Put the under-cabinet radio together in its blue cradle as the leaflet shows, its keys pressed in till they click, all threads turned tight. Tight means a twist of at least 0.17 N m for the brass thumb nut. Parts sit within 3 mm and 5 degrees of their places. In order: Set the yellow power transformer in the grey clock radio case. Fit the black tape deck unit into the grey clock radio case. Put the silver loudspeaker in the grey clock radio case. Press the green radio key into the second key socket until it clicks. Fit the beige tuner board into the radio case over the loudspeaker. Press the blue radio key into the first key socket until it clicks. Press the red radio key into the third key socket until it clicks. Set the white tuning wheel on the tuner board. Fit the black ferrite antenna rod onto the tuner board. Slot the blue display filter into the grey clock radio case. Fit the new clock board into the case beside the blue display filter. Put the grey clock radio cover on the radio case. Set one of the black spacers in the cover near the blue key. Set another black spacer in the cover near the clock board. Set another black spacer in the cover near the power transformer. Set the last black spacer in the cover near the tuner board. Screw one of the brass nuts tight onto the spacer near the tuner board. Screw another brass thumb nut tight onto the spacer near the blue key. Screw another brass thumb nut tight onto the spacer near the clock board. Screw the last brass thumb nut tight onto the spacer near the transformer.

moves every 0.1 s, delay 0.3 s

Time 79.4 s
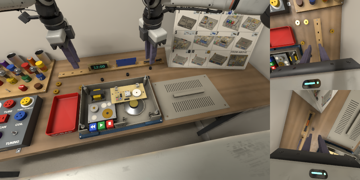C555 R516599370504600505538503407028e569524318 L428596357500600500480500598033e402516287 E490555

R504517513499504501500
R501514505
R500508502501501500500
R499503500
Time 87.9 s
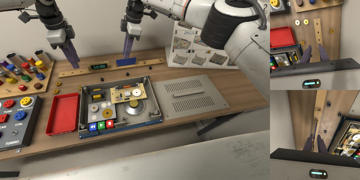C555 R483599375476597495521500402022e545532319 L428596357500600500480500598033e402516287 E490555

R502513501
R502515500
R501513500
R500508500
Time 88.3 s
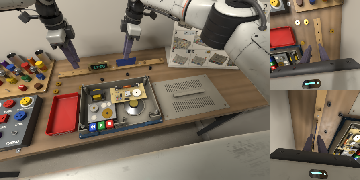C555 R484601375476597495520500402022e546533319 L428596357500600500480500598033e402516287 E490555

hold
hold
R500500500500500500478
hold
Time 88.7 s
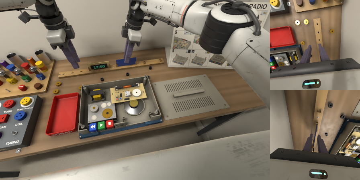C555 R484606375476597495520500402022e546535319 L428596357500600500480500598033e402516287 E490555

hold
hold
hold
hold
hold
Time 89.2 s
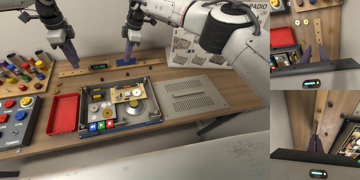C555 R484606375476597495520500402002e546535319 L428596357500600500480500598033e402516287 E490555

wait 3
R500498500
R500490500
R500479499
R502469491
R503465480
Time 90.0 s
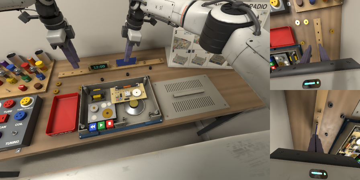C555 R484604375476597495520500402002e546534319 L428596357500600500480500598033e402516287 E490555

R506474468
R508488458499500500500e542484497
R509496452e538487496
R509499449e535491494
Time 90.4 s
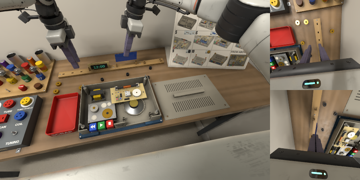C555 R485591367477597496520501402002e557526319 L428596357500600500480500598033e402516287 E490555

R509499449e532494493
R509499449e528493492
R509499448e524493492
R509499448e521493492
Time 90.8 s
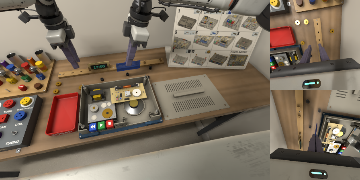C555 R489590345476597496520501402002e574521316 L428596357500600500480500598033e402516287 E490555

R509499449
R509499449
R509499450
R509499451
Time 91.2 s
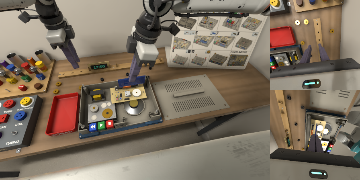C555 R494589322476597496520501402002e583518313 L428596357500600500480500598033e402516287 E490555

R507501457e505493496
R506505465e502496498
R504510477e500501500
R502514488
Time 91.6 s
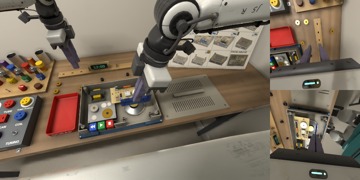C555 R498589301476597496520501402002e588515310 L428596357500600500480500598033e402516287 E490555

R500512495
R500506499
R500502500
hold
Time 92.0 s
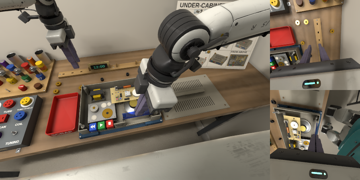C555 R499594294476597495520500402002e588516311 L428596357500600500480500598033e402516287 E490555

hold
R500507501 L508501505500500500487
R500513501 L517503510
R501512501 L527505514
R500508500 L531506517
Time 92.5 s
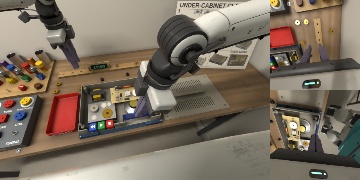C555 R499594294476597495520500402002e588517311 L428596357500600500480500598033e402516287 E490555

R500506499 L530505517
R500506500 L526504514
R500504500 L521504511
L515503508
